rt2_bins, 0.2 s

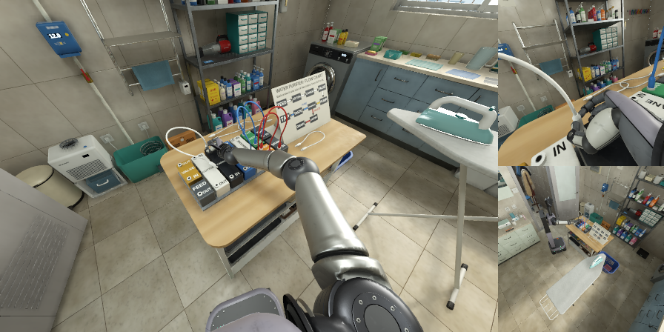R 744 -17 859, 44 76 -47, 87 -49 3, 4, tips 15 26 91, 15 48 92, 6 38 53, -8 36 48. Base. Head -18 48. Camera 126 -25 1375, 64 -21 -74, -31 -95 0

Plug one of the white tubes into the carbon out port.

0 128 128 126 124 121 129 255 129 133 122 130 124 122 128 128 128 127 128 128 128 128 128 128 128
